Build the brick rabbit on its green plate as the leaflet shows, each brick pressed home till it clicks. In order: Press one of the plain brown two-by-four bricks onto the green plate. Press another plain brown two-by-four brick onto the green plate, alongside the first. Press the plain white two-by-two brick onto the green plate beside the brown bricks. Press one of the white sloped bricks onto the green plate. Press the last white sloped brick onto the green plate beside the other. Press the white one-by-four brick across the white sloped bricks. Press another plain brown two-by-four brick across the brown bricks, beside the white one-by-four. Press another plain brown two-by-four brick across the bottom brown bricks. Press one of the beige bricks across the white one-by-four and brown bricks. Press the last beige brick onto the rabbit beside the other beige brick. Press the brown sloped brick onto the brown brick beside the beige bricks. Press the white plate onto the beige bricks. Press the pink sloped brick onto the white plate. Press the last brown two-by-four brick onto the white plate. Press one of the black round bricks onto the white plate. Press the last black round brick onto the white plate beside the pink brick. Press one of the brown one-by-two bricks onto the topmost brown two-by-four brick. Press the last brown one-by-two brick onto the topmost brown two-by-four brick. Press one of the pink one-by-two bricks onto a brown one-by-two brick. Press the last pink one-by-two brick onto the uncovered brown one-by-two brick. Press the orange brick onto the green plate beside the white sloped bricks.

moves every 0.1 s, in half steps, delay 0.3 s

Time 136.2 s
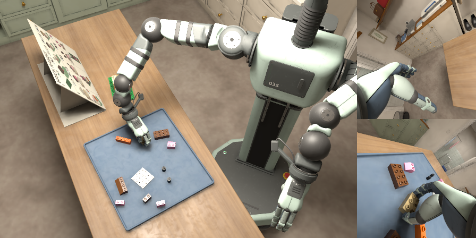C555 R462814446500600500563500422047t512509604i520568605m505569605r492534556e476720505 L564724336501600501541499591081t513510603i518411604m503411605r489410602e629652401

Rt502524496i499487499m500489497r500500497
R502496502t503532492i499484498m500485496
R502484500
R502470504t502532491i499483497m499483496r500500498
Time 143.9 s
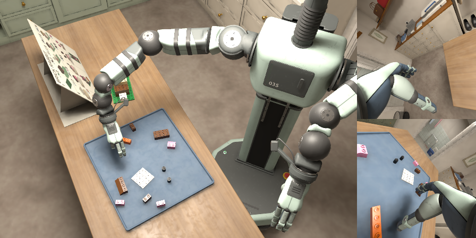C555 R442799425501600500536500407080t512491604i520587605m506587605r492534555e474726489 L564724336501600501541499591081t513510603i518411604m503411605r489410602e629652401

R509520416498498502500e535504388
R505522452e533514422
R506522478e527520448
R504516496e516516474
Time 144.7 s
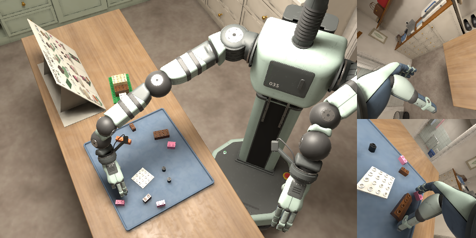C555 R444808392500600500540500408080t512491604i520587605m506587605r492534555e482731450 L564724336500600501541499591081t513510603i518411604m503411605r489410602e629652401

hold
hold
R506496506
hold
hold
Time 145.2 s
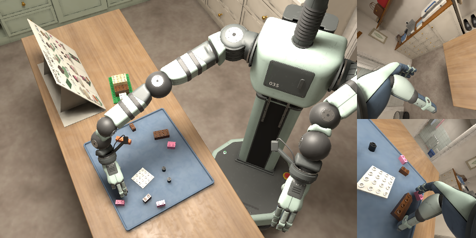C555 R444808392500600500539500408080t512491604i520587605m506587605r492534555e482731449 L564724336500600501541499591081t513510603i518411604m503411605r489410602e629652401

R506496504
hold
hold
hold
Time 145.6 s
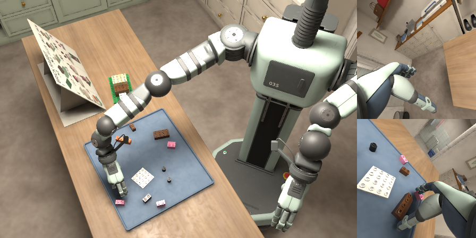C555 R444808392500600500539500408080t512491604i520587605m506587605r492534555e482731450 L564724336500600501541499591081t513510603i518411604m503411605r489410602e629652401

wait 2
R506504504t500502501i500495501m500498500
R506512506t500505501i500493501m500495500
R506520506502498500500
R506524506t500505500i500495500m500495500
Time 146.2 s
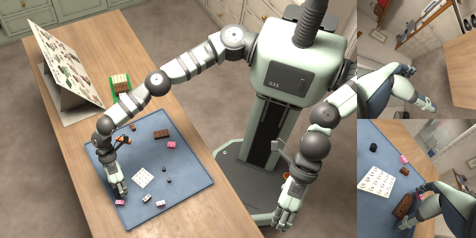C555 R444808392500600500539500408080t512491604i520587605m506587605r492534555e482731450 L564724336500600501541499591081t513510603i518411604m503411605r489410602e629652401

R508520504500498502500t500504500i500496500m500495500
R506512504t500503500i500496500m500495500
R504504502t500504500i500496500m500495500
Rt500504500i500496500m500495500
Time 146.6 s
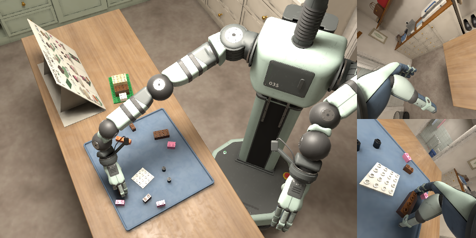C555 R445813393500600501540501408070t513497605i519579606m506582605r492534555e483734448 L564724336500600501541499591081t513510603i518411604m503411605r489410602e629652401

Ri500496500m500495500
R506496502t500499500i500501500m500495500
Rt500501500i501500500m500499500
Rt501515500i500494500m500495499r500500499
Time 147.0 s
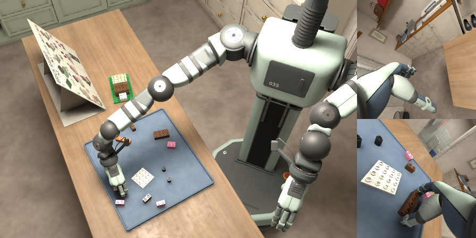C555 R445814393500600500541500409062t513501605i519575605m506576605r492534555e484735448 L564724336500600501541499591081t513510603i518411604m503411605r489410602e629652401

Rt501531497i499486499m500488498r500500497
Rt502539494i499482499m499483497
Rt502536494m499482497
Rt503537493i499480498m499480496r500500498
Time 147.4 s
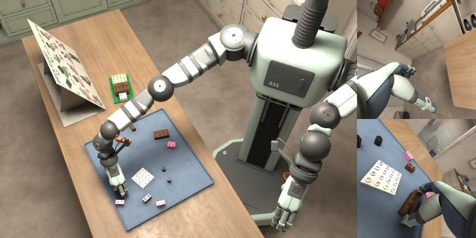C555 R445814393500600500541501409059t513502605i520574605m506574605r492534555e484735448 L564724336500600501541499591081t513510603i518411604m503411605r489410602e629652401

Rr500500498
Rm500481496r500500498
hold
R506494504r500500498
R506482504500502500500e488488516
R506470506500508498500e474476540
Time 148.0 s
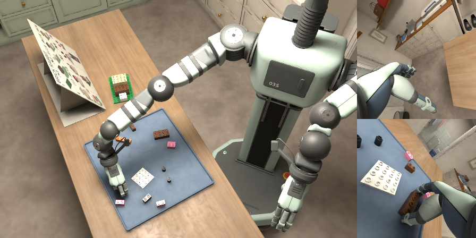C555 R445814393500600500541501409057t513504605i520574605m505574605r492534551e484735448 L564724336500600501541499591081t513510603i518411604m503411605r489410602e629652401

R506468520500520498500r500501498e461476584
R504470532500532500500
R500474544500544502500
R501476548500558502500
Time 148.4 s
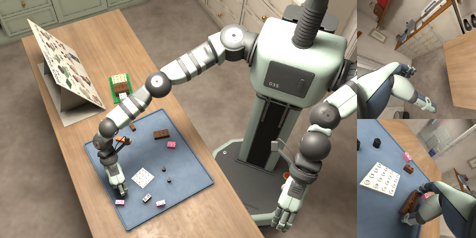C555 R445811393500600501538501408057t513504605i520574605m506574605r492534549e481733453 L564724336500600501541499591081t513510603i518411604m503411605r489410602e629652401

R501480554498568502500r500501500
R503482556498572502500
R503486556498572500500
R503488556498572500500
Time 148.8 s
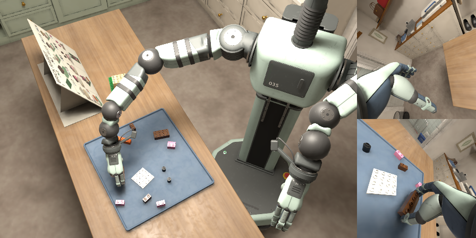C555 R444807402500600501508501400057t513504605i520574605m506574605r492535547e474730478 L564724337501600501541499591081t513510603i518411604m503411605r489410602e629652401

R501492560500572500500
R499492560500572500500
R499490560500574500500
R499492560500574500500
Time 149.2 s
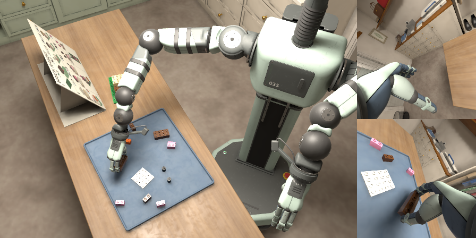C555 R443804413500600500457500410057t513504605i520574605m506574605r492536547e475724496 L564724336500600501541499591081t513510603i518411604m503411605r489410602e629652401

R499492558500574502500
R497492558500572502500
R497492558500572500500
R497492558500574500500
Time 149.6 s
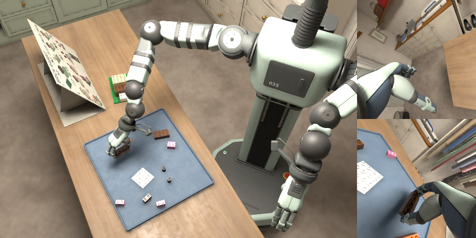C555 R442803426501600500417501444057t513504605i520574605m506574605r492536547e476721502 L564724336500600501541499591081t513510603i518411604m503411605r489410602e629652401

R499492552500566502500
R500494538500546502500e498520478
R500496524500530500500e500518482
R502498520500524500500
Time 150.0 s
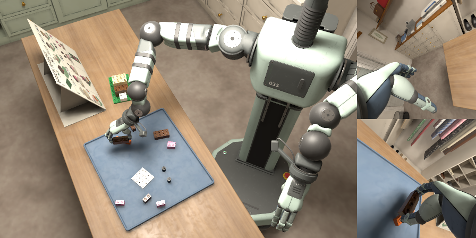C555 R441802438501600500400501492057t513504605i520574605m506574605r492536547e475721499 L564724336500600501541499591081t513510603i518411604m503411605r489410602e629652401

R502496518500522500500
R502498518500522500500e498500480
R502498516500522498500e494484478
R504498516500522498500e494476472
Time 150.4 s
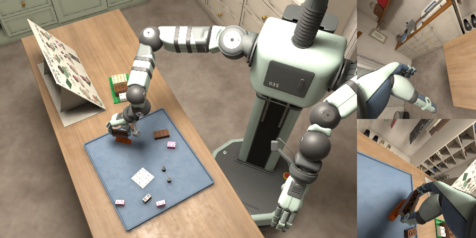C555 R441801444500600500402500519057t513504605i520574605m506574605r492536547e475724496 L564724336501600501541499591081t513510603i518411604m503411605r489410602e629652401

R504498520500524500500e492468472
R502498522500526500500e494472472
R500498524500526500500e496474474
R502498524502524500500e496478474
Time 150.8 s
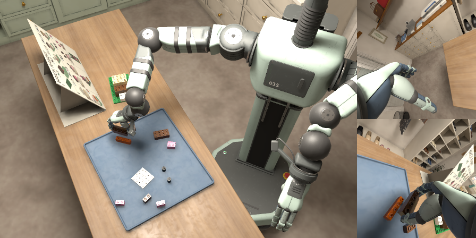C555 R441801448501600500406501535057t513504605i520574605m506574605r492536547e474721492 L564724336500600501541499591081t513510603i518411604m503411605r489410602e629652401

R502496524502526500500e498478474 Le496502496
R502496534500540500500e498474468 Le496506498
R499494548500558500500e500470462
R497492558502570502500e502472462
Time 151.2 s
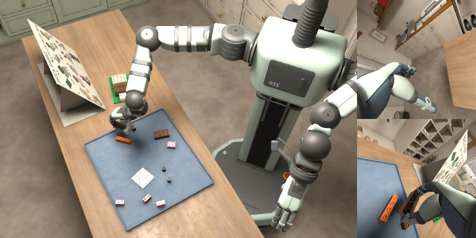C555 R440800452501600500414501551057t513504605i520574605m506574605r492536547e473716488 L564724336500600501541499591081t513510603i518411604m503411605r489410602e629651400

R499494562502574500500e502478466
R499492562502574500500e502486474
R499492560502572500500e502490478
R501494562502572500500e502494478
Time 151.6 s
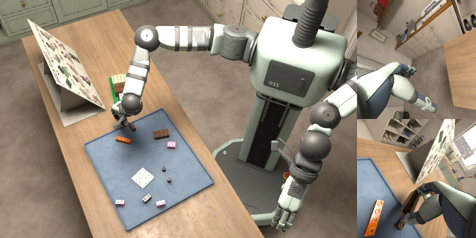C555 R439800461501600500439501579057t513504605i520574605m506574605r492536547e473710482 L564724336500600501541499591081t513510603i518411604m503411605r489410602e629652401

R501494560500572502500e502496476
R499494560500574502500e502502474
R499494560502574500500e500512476
R501494562502572500500e500522476
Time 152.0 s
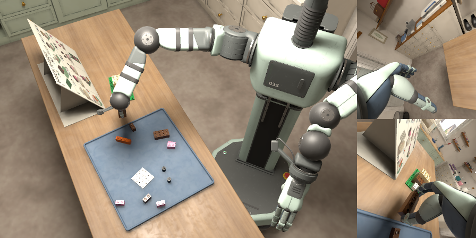C555 R438799474501600500488500599057t513504605i520574605m506574605r492536547e473708478 L564724336500600501541499591081t513510603i518411604m503411605r489410602e629652401

R501494562500572500500e504532478
R501494562500572500500e500540482
R501496560500572500500e502548494
R501498558500572502500
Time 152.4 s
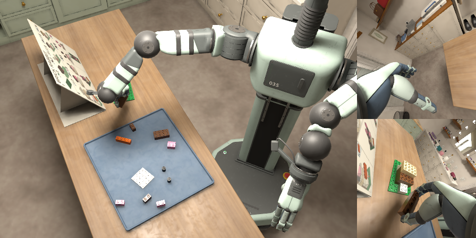C555 R437798486500600500540500592057t513504605i520574605m506574605r492536547e473709473 L564724336500600501541499591081t513510603i518411604m503411605r489410602e629652400

R501498556500568502500
R501502550498558502500
R502506544498548500500t504537493i498480498
R502512532500534500500
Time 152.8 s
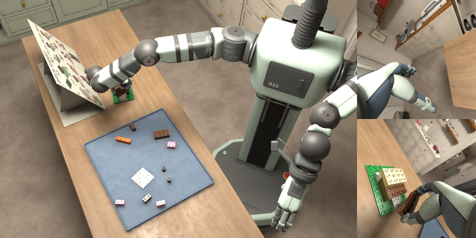C555 R436798498499600500580500559057t513504605i520574605m506574605r492536547e473719473 L564724336500600501541499591081t513510603i518411604m503411605r489410602e629653401

R502516520500518500500
R504512508
R504504504
hold
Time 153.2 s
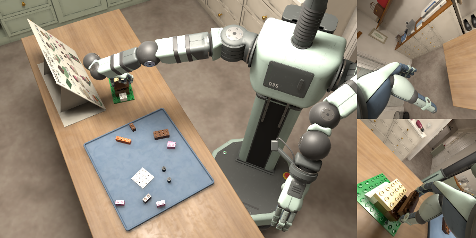C555 R435800507500600500596500528057t514504605i520574605m506574605r492536547e474727481 L564724337500600501541499591081t513510603i518411604m503411605r489410602e629653401

R504498500500502502500
hold
hold
hold
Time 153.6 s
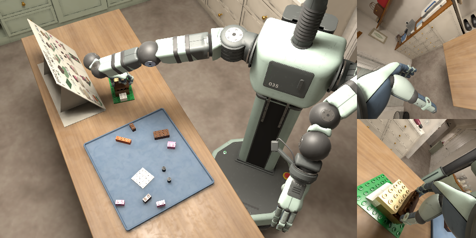C555 R435802508500600500597500525057t514504605i520574605m506574605r492536547e474729483 L564724336500600501541499591081t513510603i518411604m503411605r489410602e629653401

Rt501537493
hold
R502498498
hold
hold
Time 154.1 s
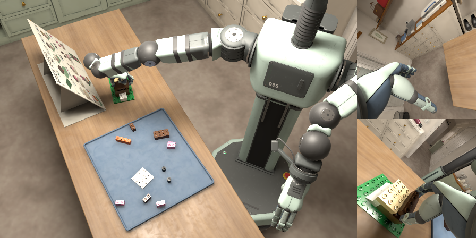C555 R435802508499600500597501525057t514504605i520574605m506574605r492536547e474729483 L564724336500600501541499591081t513510603i518411604m503411605r489410602e629653401

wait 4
R504498502500498500500
R502502504
R500506504500496502500
R498506504498496504500
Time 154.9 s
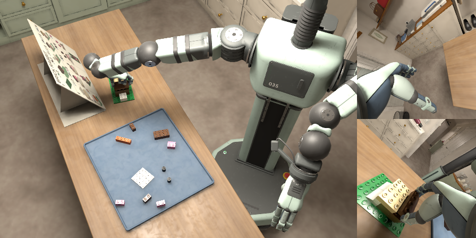C555 R435802508499600500597501525057t513504605i520574605m506574605r492536547e474729483 L564724336500600501541499591081t513510603i518411604m503411605r489410602e629653401

R500504502
R502504504
R502506502
R502506502
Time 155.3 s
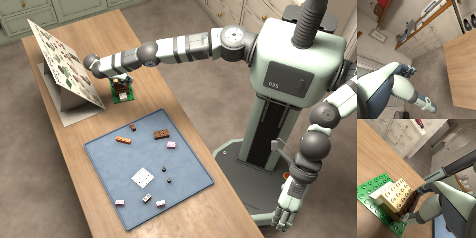C555 R434803509498600500596502527057t513504605i520574605m506574605r492536547e474730483 L564724336500600501541499591081t513510603i518411604m503411605r489410602e629653401

R500508500
R498510500
R498514498
R496518498
